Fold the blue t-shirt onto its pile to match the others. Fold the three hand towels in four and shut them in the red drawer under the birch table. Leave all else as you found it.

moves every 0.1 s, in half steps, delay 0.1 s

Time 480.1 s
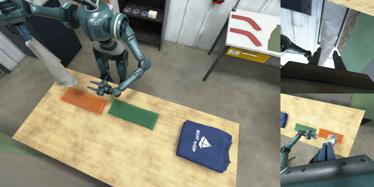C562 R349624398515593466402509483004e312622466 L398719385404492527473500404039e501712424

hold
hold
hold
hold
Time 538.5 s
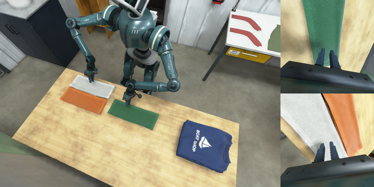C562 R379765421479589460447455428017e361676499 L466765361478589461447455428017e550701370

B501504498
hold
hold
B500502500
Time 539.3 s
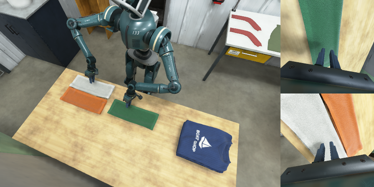C562 R380765419479589460447455428017e363676497 L467765359477589461446455429017e551701367

B501506497
B502507497
B503508496
B503508496
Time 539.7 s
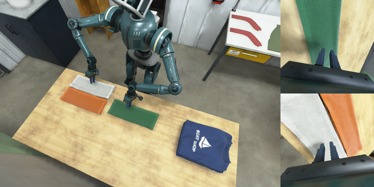C562 R381765418478589460446455429017e365676496 L468765357477589461445455429017e552701364

B503508496
B502509496
B503510496
B503510496
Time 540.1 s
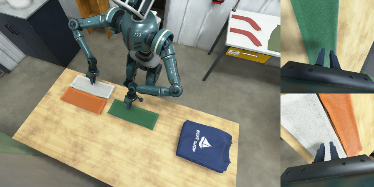C562 R383765416478589461445455429017e367676495 L468765354477589462444455430017e553701361

B503510496
B503511495
B503511495
B503511495
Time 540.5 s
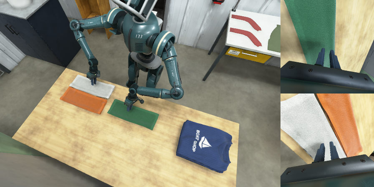C562 R385765414477589461444455430017e370676492 L469765351476589462444455431017e554701356

B503510496
B503510496
B503510495
B503510495
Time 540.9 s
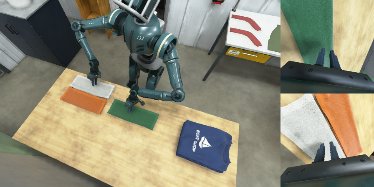C562 R387765412477589461443455431017e373676490 L471765347475589462443455431017e555701352

B503510496
B503509496
B503509496
B502508496
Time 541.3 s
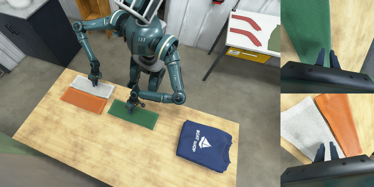C562 R389765410476589462442455432017e376676489 L471765344475589463442455432017e556701347

B502507497
B502506497
B502506498
B502505498
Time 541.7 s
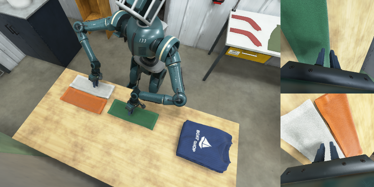C562 R390765408476589462442455432017e378676487 L472765342475589463441455433017e557701344

B501504498
B501504498
hold
hold
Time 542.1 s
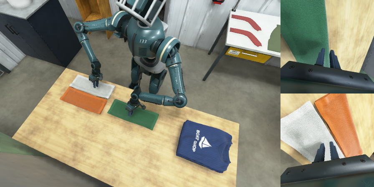C562 R391765407476589462441455433017e379676486 L472765340474589463441455433017e557701342

hold
hold
hold
hold
hold
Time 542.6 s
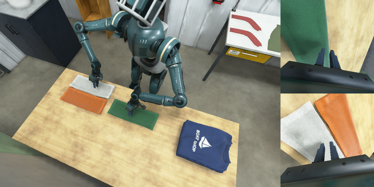C562 R391765407476589462441455433017e379676486 L472765340474589463441455433017e557701342

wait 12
E491502
E468509
E435518
E405527
E390531
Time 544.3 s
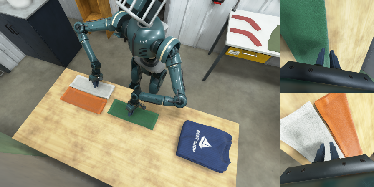C562 R391765407476589462441455433017e379676486 L472765340474589463441455433017e557701342

E395530
E420523
hold
hold
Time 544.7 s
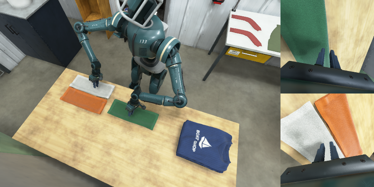C562 R391765407476589462441455433017e379676486 L472765340474589463441455433017e557701342

hold
hold
hold
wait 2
R498498510 L510498502
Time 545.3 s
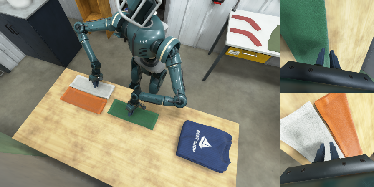C562 R391765407476589462441455433017e379676486 L472765340474589463441455433017e557701342

R497494522502498502503 L520494501502500498500
R492490535501496504500 L532488503504500499500
R491490545501494504505 L542486503505500497500
R487492555501492504500 L552484504505500497500
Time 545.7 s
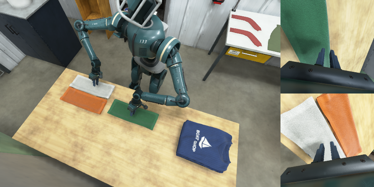C562 R389764413475589462444455431023e379675490 L477764341475590465440457432017e561699342

R487492559503492507503e511496573 L558484503507500497500
R486494563503492507500e518504578 L560484504507500497500
R486496563503492507500e522504578 L560486506507500495500
R484498562503492507500 L558490505507500495500
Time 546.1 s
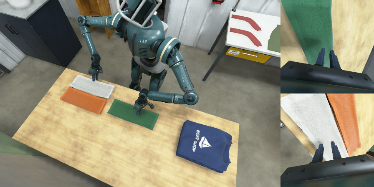C562 R386763426473589462450454427026e382674505 L490760342477592469439461430017e572693343

R484500560501492506500 L558492505509500495500
R484504562499492506500 L558494503509500495500
R487506559497494508503 L554496505507500497500
R490506537e524502540 L532498503
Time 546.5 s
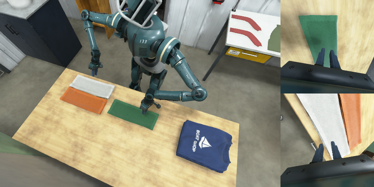C562 R383763439471587461457452424026e387673520 L502759343480595474438467428017e583686346

R496502514e513508520 L510500502
Re509510509 L500502498500500498500
R500500498
Re504508503
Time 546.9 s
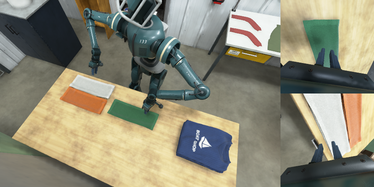C562 R382763442470587460458451424029e391674526 L505758343481595475438468428017e586684348

hold
Re507510507
hold
Re507510507
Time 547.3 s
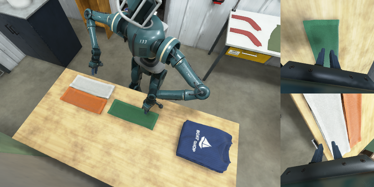C562 R382763442470587460458451424029e391675527 L505759343481595475438469428017e586684348

R498498498
Re507512505
hold
Re507512505
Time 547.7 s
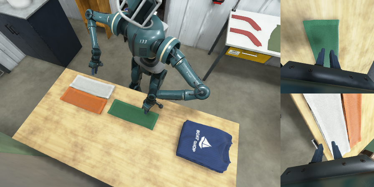C562 R382763442470587460458451424029e393677528 L505758343481595475438468428017e586684348

hold
Re509514508
R498498498
Re511516510
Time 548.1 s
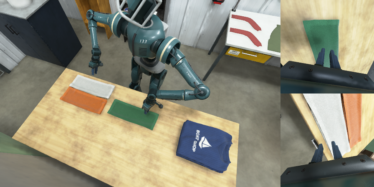C562 R382763442470587460458451424029e394679529 L505758343481595475438468428017e586684348

hold
Re513520510
R498498498e515522510
Re516524513
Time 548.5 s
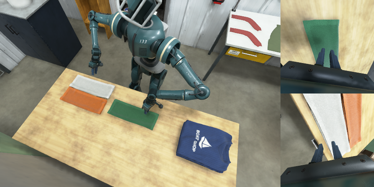C562 R382763442470587461458451424029e396683531 L505759343481595475438469428017e586684348

R498498500500500502500e518526511
R500500500e522532514
Re528538515
R498500498e532546513
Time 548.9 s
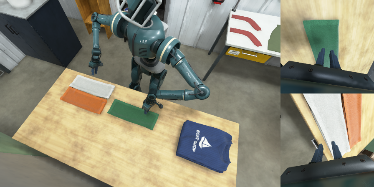C562 R382763442470587461458451424029e400688534 L505759343481595475438468428017e586684348

Re539552512
R498500500500500502500e545558511
Re551562508
Re556566503
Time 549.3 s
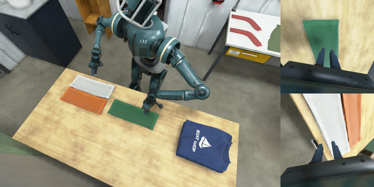C562 R382763442470587460458451424029e408699536 L505759343481595475438469428017e586684348

R496504514500500502500e551542510 L512498502502500500500
R489516543497498506500e541496533 L534498503504500499500
R484524562496496510500e537466548 L552498504505500497500
R483532566496494510500e535464546 L558498507507500495500
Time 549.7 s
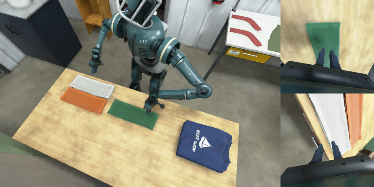C562 R381766448469586459460449424029e418706540 L509758343482595476438470428017e588682349

R483536558496494510500e533476534 L556498505507500495500
R482540548496494510500e526484525 L552498502507500495500
R482540536496496510500 L552498504507500497500
R482542521497496508500 L550498504507500497500
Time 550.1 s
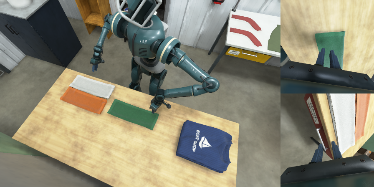C562 R377773459465582455468444423029e425700547 L521758344485597481437476426017e596674354

R482546511 L550496504505500497500
R481554503 L548496504505500497500
R482556497 L544496503505500497500
R485556494 L540496502505502497500
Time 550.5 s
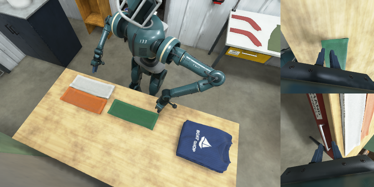C562 R373784461463581454470443424029e425703546 L531757345487598484436480426017e602666360

R487548492 L532496503
R491536491 L522498503502500498500
R495522493 L514500502
hold
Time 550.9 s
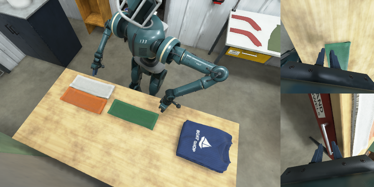C562 R370793460463581454470443424029e424710541 L537756346488598487436482425017e605661363

R500502500
hold
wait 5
R495510495
R492520489
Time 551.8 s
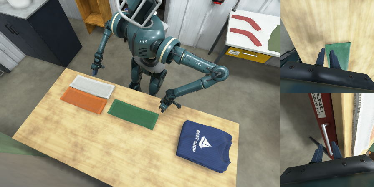C562 R370793459463581454470443424029e424710540 L538756346488598487436482425017e605660364

R488526484
R488526484500500500496
R488524486
R488524486500500500496
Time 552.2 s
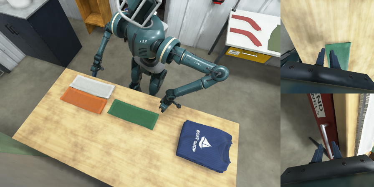C562 R368798457463581454470443424027e423714536 L537756346488598487436482425017e605660364

R488526486
R490524486
R493514491
hold
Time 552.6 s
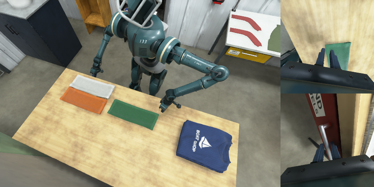C562 R366804454463581454470443424023e421718531 L537756346488598487436482425017e605660364

hold
R500500500500500502478
hold
R500502500500500500500
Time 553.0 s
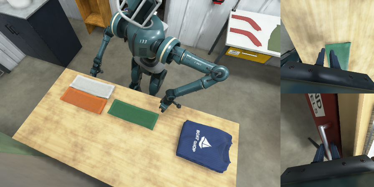C562 R365804453463580454470442424017e421719531 L537756346488598487436482425017e605660364

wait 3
R499502504
R503502509
R504502513
R506502515 L500498500
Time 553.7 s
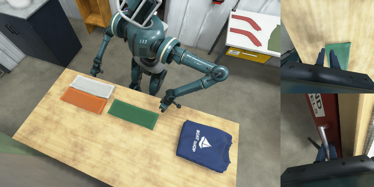C562 R365804453463580453470442424012e422719531 L538756346488598487436482425017e605660364

R507502519
R509502522
R509502522
R507502519
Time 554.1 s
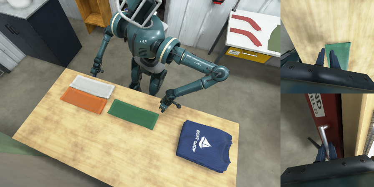C562 R366804455463580453471442424012e422718532 L537756346488598487436482425017e605660364

R505502517
R506502515
R504502513
hold
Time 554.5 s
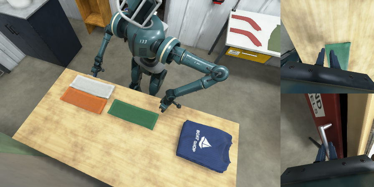C562 R367804458463580453471442424012e423716534 L537756346488598487436482425017e605660364

hold
hold
R503502509
R506502515
R508502524
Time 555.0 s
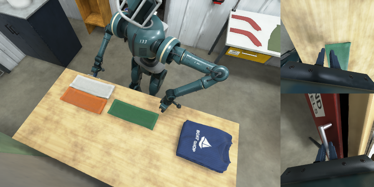C562 R367804459463580453471442424012e423716534 L537756346488598487436482425017e605660364

R511502530
R513502534
R514502539
R516502541
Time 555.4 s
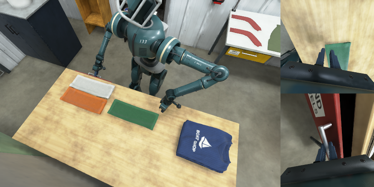C562 R370804465463580453471442424012e424714538 L537756346488598487436482425017e605660364

R517502543
R517502543
R517502543
R517502543
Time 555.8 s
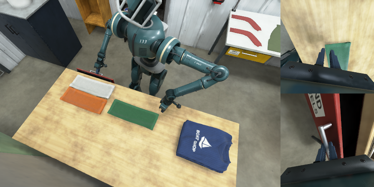C562 R373804473463580453471442424012e426710542 L537756346488598487436482425017e605660364

R517500543
R517500543
R516500539
R515500535
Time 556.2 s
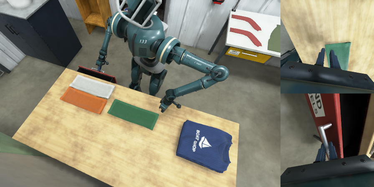C562 R376804481463580453471442424012e429705546 L537756346488598487436482425017e605660364

R513500532
R514500529
R510500524
R508500515
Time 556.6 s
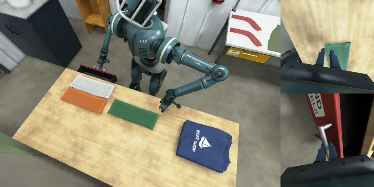C562 R378804487462580453471442424012e430702548 L537756346488598487436482425017e605660364

hold
R503500505
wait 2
R505500507
R506500511503500496500
R507500517
